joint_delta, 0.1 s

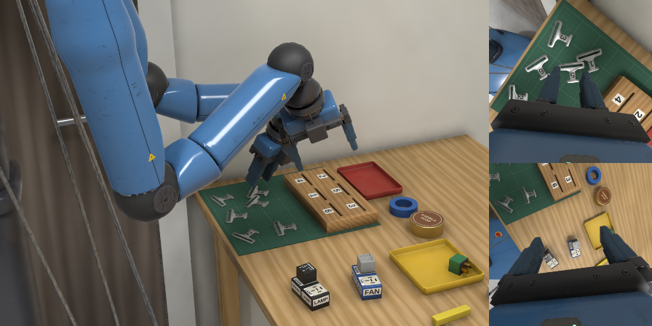R joints -30 4 113 5 -89 126, 477 34 253, 36 31 -88, 93 -14 33, 94. L joints 4 9 75 -20 -100 -61, 414 314 72, -31 31 -90, 82 56 -9, 35. Torso joints 816. Camera 74 -1247 895, 17 88 -44, 98 -21 -4

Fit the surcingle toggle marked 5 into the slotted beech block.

L487552381486517615500
